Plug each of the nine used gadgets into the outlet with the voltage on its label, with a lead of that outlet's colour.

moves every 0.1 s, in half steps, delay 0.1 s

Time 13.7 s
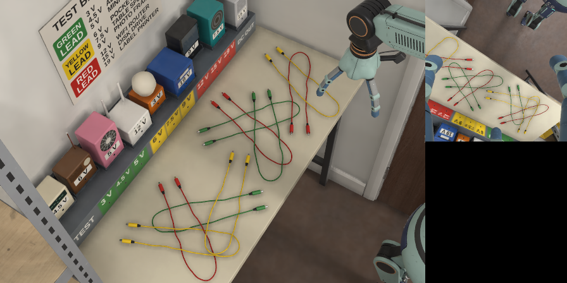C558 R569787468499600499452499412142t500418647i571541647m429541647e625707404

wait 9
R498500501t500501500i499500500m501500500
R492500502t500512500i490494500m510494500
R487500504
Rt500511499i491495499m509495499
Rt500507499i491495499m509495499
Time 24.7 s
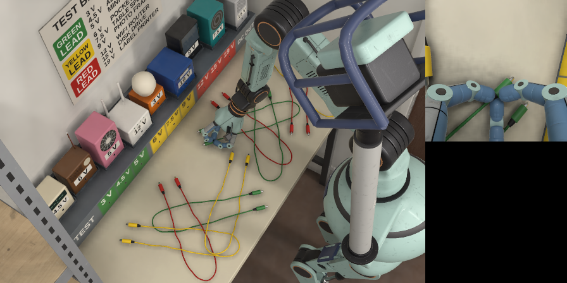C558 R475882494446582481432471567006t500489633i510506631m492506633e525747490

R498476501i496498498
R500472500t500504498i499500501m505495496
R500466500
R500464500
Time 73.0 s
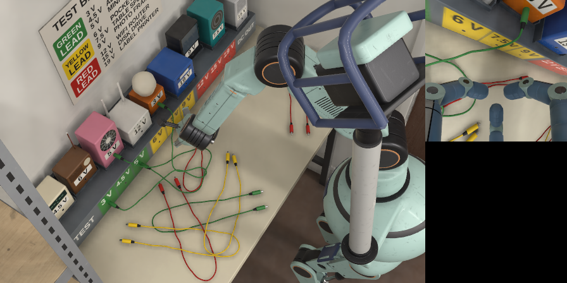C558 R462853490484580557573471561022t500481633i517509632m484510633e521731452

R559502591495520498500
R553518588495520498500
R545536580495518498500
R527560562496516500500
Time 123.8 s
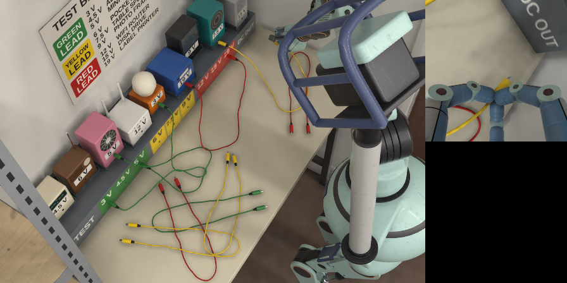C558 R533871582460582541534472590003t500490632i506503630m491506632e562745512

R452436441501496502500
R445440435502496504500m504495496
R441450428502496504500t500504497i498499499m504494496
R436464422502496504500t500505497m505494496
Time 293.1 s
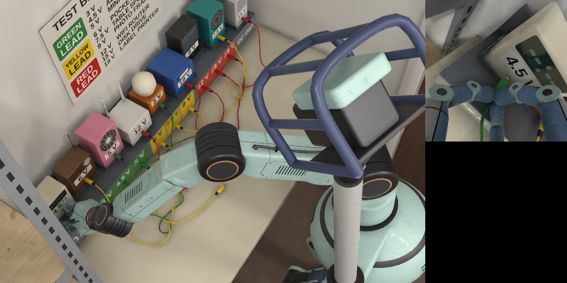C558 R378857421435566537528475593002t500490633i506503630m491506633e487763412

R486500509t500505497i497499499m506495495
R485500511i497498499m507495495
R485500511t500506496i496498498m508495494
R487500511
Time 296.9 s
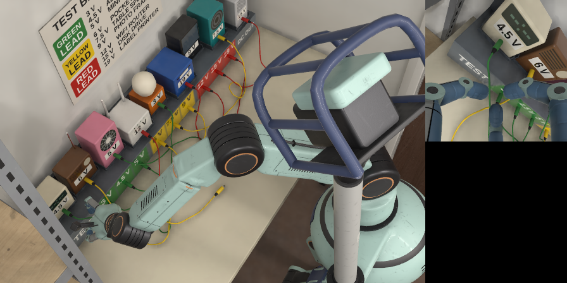C558 R401847415446568549545475586022t500481633i516509633m483510632e496748406

R577502503497538495500
R571508510497540495500
R569512518497540493500
R567514524497540493500
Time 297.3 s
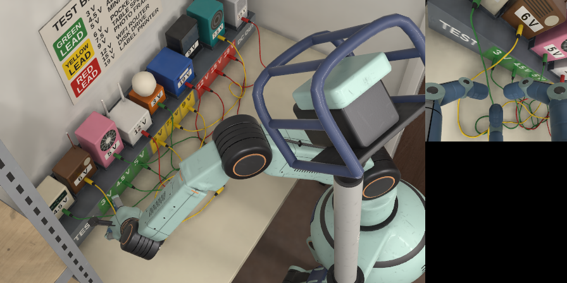C558 R419848417466572561569474568022t500481633i516509633m483510632e500744403

R564516527497538493500
R560518529495538494500
R559520532496538495500
R561520531496538495500
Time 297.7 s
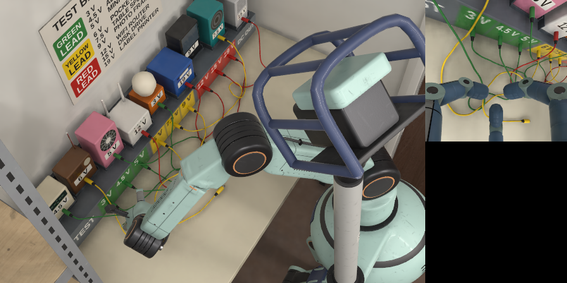C558 R432851422485574565583474550022t500481633i516509633m483510632e500744404

R560518529496538495500
R560516529496538495500
R561518531494538496500
R562518532494538496500
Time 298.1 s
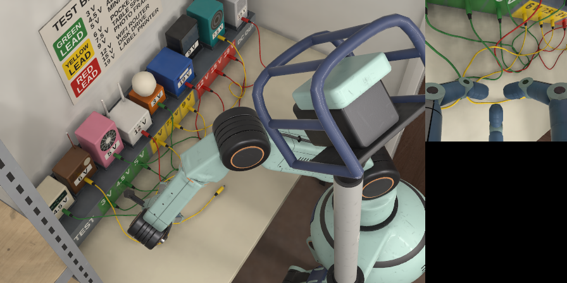C558 R446855429505577564592472527022t500481633i516509633m483510632e499743407

R562518532494538496500
R564520532495536498500
R567522534493536499500
R565528533493536499500
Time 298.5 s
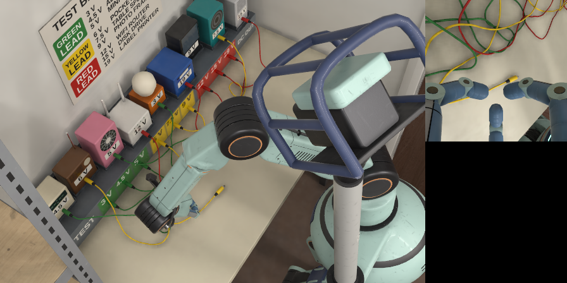C558 R462860436524580555596472498022t500481633i516509633m483510632e500742415

R562540532495536498500
R551550529496532500500
R531554518496522500500
R513546509497514499500
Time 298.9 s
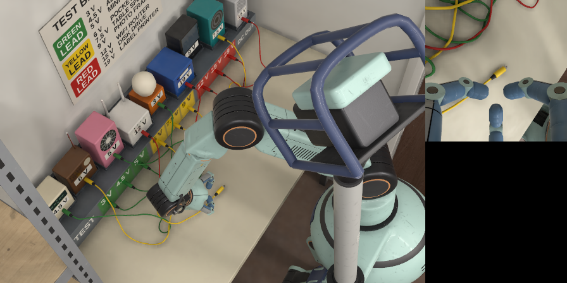C558 R474870442536582545593471477022t500481633i516509633m483510632e497745421

R504526503
hold
R500500500
hold
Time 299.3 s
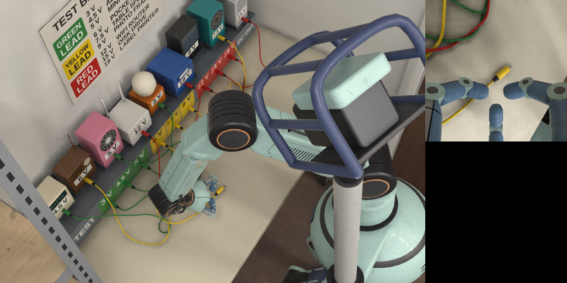C558 R474873442538582544592471475022t500481633i516509633m483510632e495748422

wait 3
R498500501
hold
hold
R511510513
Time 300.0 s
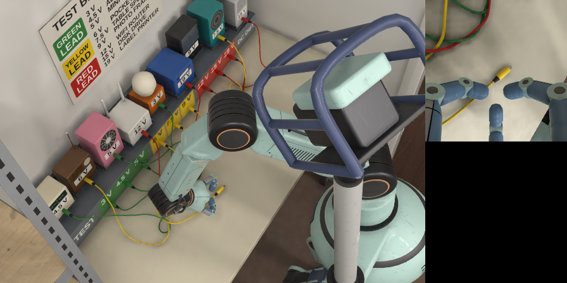C558 R474873442538582544592471475022t500481633i516509633m483510632e495748422

R520520524500502500500
R524522526
R523524525
R513526514
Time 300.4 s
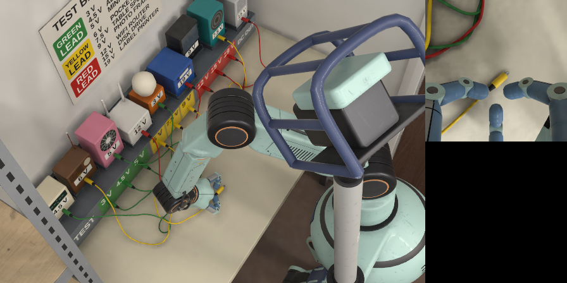C558 R477877447538582543592471474022t500481633i516509633m483510632e494749424

R504528505
R500522500
R500514500
R500510500t500505500i495497499m504497500
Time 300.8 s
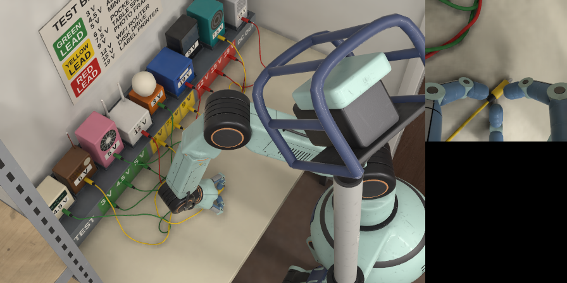C558 R479882448538582543592471474022t500482632i516509633m484510632e492752425

R500508500500500500500
hold
Rt500504500i496498500m503496500
Rt500504500i496498500m503496500
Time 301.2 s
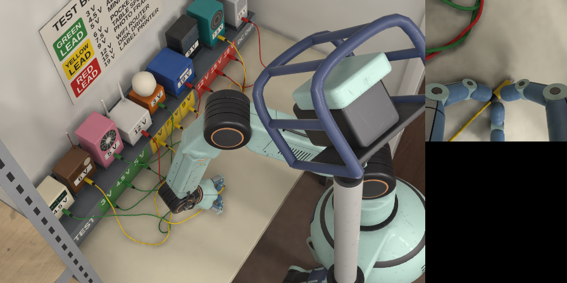C558 R479882448537582543592472474013t500486632i512507632m487510632e492752426

Rm503496500
Rt500504500i500501500m503496500
Rt500504500m499499500
Rt500499500i499500500m500499499
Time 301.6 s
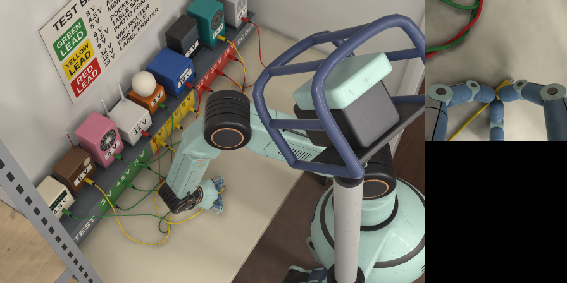C558 R479882448538582543592471474007t500490632i511506632m490507633e492753425

Rt500501498i496498498m503497497
Rt500502498i495497498m504495497
R501494502m504496497
R501484502t500503498
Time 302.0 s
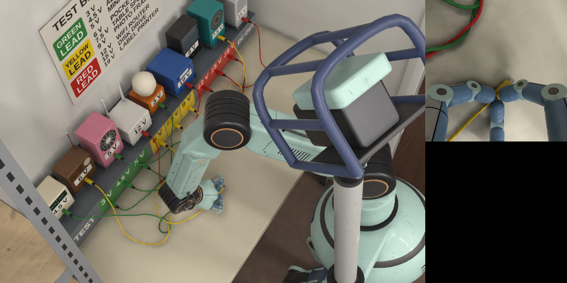C558 R479882448538582543592471474006t500490632i510505631m490507632e492752426

R500476500t500504497m505496496
R499472498i499500500
R500466500
R500464500
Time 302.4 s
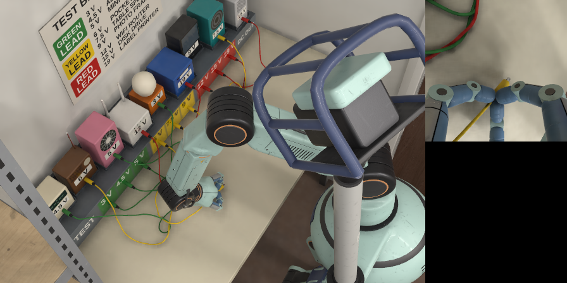C558 R479878448538582543592471474005t500490632i508504630m490507632e494749425

R500478500
R500492500
hold
hold
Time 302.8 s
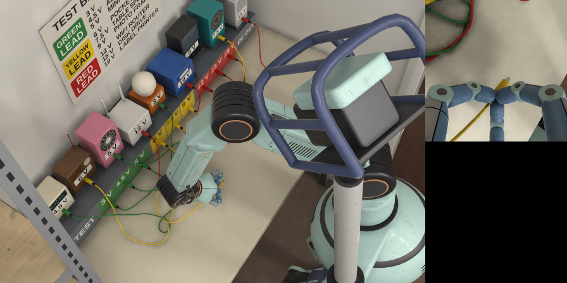C558 R479873448538582543592471474005t500490632i508504630m490507632e497745425

R504480522502492499500
R508458545504480498500
R513444560504472500500
R515442568506468499500i500500501m504495496
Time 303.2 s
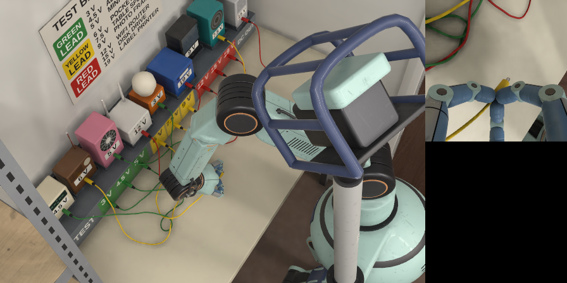C558 R480867455534581548594471483005t500490632i508504630m490507632e500742427

R514448575508464498500
R512460576508464498500t500505496i499499500m505494495
R513470578509464500500i498499499m506494495
R513478578507464501500i498498499
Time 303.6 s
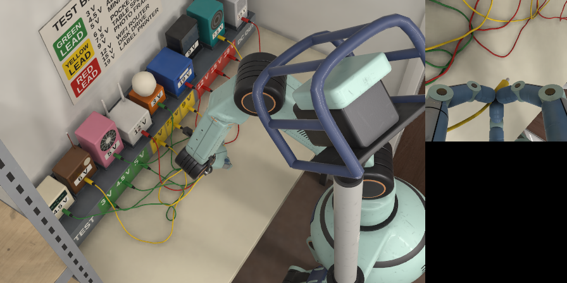C558 R483856474517578560595471510005t500490632i508505631m490506632e512730434

R513484578507464501500
R513490578508464503500
R511492579508464503500
R513492578508464503500t500505497i495497497m508495495
